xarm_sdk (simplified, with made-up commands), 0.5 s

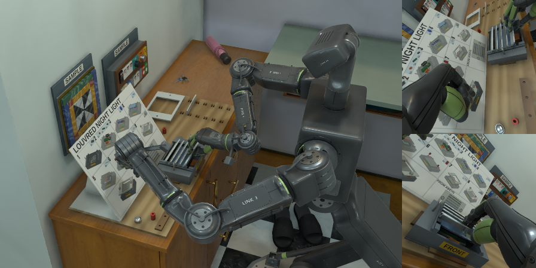R 460 -55 83, 58 -10 -81, 81 -8 58, 0, tips 15 40 124, 24 53 126, 7 53 126, -10 43 56, -22 42 51. L 573 176 144, 0 0 -100, -46 89 0, 0, tips 21 -44 80, 18 -46 124, 6 -44 74, -10 -40 66, -23 -39 60. Base. Camera 60 1225 1181, 22 -76 -61, -96 -29 2
right.set_servo_cartesian([459.7, -54.6, 83.2, 144.3, 1.9, 82.6])
right.set_gripper_position(0)
right.move_thumb(14.7, 39.9, 124.0)
right.move_index(24.0, 52.6, 125.9)
right.move_middle(6.6, 53.5, 125.5)
right.move_ring(-10.4, 42.8, 55.9)
right.move_little(-21.9, 41.5, 50.8)
left.set_servo_cartesian([572.5, 176.4, 143.6, -179.8, -0.1, -152.8])
left.set_gripper_position(0)
left.move_thumb(20.8, -44.0, 80.2)
left.move_index(17.7, -45.6, 123.7)
left.move_middle(6.0, -43.8, 74.4)
left.move_ring(-10.0, -40.1, 66.3)
left.move_little(-22.5, -38.6, 60.0)
base.move(0.0, 0.0, 0.0)

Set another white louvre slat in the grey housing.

right.set_servo_cartesian([464.3, -54.1, 75.5, 144.7, 0.9, 83.7])
right.move_thumb(17.8, 61.5, 114.7)
right.move_index(21.2, 41.7, 121.5)
right.move_middle(5.3, 42.1, 119.4)
right.move_ring(-9.8, 42.3, 56.0)
right.move_little(-21.5, 41.5, 50.7)
left.set_servo_cartesian([572.5, 176.2, 143.7, -179.8, -0.1, -152.8])
left.move_thumb(21.5, -44.5, 80.1)
left.move_index(17.4, -47.8, 124.2)
left.move_middle(5.9, -43.2, 74.8)
left.move_ring(-10.2, -40.3, 66.4)
left.move_little(-22.5, -38.6, 59.9)
base.move(0.1, 0.0, 0.0)
